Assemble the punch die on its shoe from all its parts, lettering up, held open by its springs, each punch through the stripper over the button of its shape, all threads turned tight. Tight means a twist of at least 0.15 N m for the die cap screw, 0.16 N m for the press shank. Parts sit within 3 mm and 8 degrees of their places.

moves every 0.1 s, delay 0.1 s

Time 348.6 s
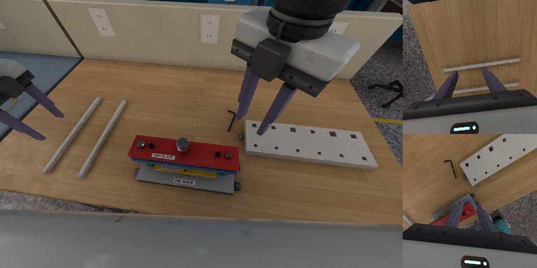C556 R532560298499600500566501425042e599476267 L391590317500600500513500599073e368524245

R556504510500515499500e541525483
R551504509500514499500e535525484
R544504508500512499500e529526487
R532503506500509498500e520520492
R520502504500505498500
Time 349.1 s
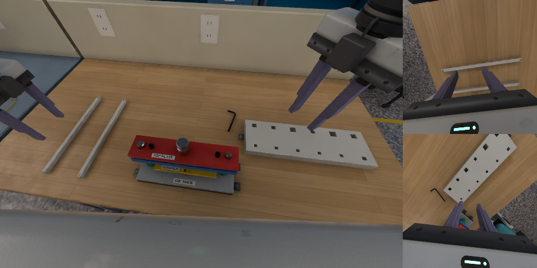C556 R562562303499600500542501409042e622491257 L391590317500600500513500599073e368524245

R508500502500502499500
R502500501
hold
hold
hold
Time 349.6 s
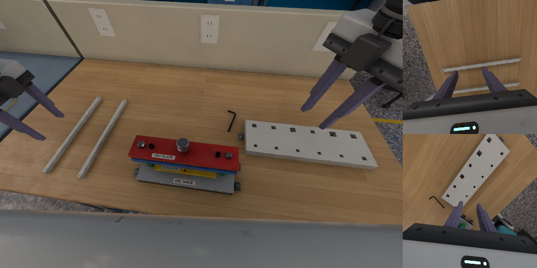C556 R566563304500600500539500408042e623492256 L391590317500600500513500599073e368524245

hold
hold
hold
hold
hold
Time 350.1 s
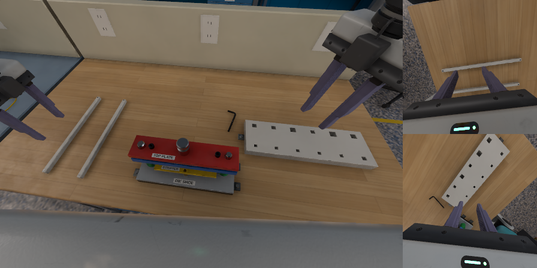C556 R566563304500600500540500408042e623492256 L391590317500600500513500599073e368524245

done
